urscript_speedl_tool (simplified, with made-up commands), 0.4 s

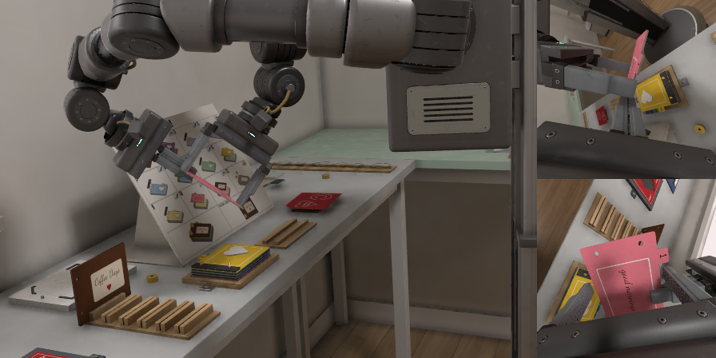R -120 302 1246, -61 77 -21, -72 -64 -25, 110. L -167 281 1265, 73 64 25, -61 77 -21, 1. Base. Camera 499, -2 24 97, 100 8 0

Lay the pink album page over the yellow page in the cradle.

right: speedl(in_tool([0.000, 0.001, 0.001, 0.00, 0.00, 0.00]), a=5)
right: rq_move(33)
left: speedl(in_tool([0.000, 0.000, 0.000, 0.00, 0.00, 0.00]), a=5)
left: rq_move(254)
set_base([0.000, 0.000, 0.000])
